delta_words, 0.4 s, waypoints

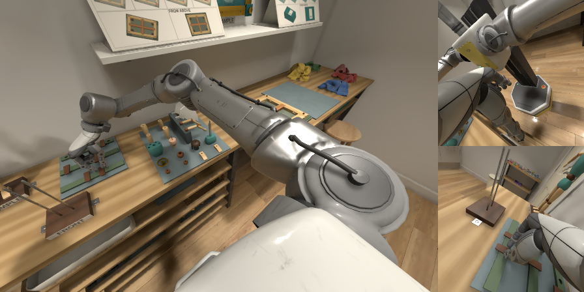R -460 459 332, 9 99 -11, -79 0 -62, 0, tips 17 38 134, 17 63 135, 7 47 80, -11 43 71. L -438 281 -107, 0 100 0, -99 0 12, 104, tips 9 10 133, 25 -112 135, 6 -113 135, -11 -113 131. Base. Head -38 46. Camera 499, 0 72 70, 100 0 0

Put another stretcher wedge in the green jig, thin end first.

R left 1 down 8 away 1 open 1t500500500i500500500m500500500r500500500 L right 0 B500500500
